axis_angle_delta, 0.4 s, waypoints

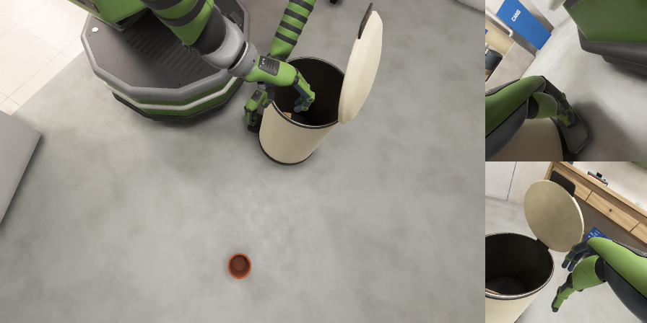R 556 -187 435, 26 10 -96, 90 33 27, 65, tips 15 1 145, 23 80 144, 6 81 144. L 436 -48 29, 22 -11 -97, 19 98 -7, 0, tips 12 -39 145, 22 -40 142, 6 -47 145. Camera 635 -505 913, -15 28 -95, 84 54 3

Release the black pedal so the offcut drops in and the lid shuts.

right position: -0.9 -10.8 1.3; rotation: -0.44 0.89 -0.11 0.2; gripper: 6.5; thumb: 0.0 0.0 0.0; middle: 0.0 0.0 0.0
left position: -0.1 0.1 -0.9; rotation: 0.23 0.69 -0.68 0.2; gripper: 0.0; thumb: 0.4 -0.5 0.0; index: 0.0 0.1 0.0; middle: 0.0 0.6 -0.2
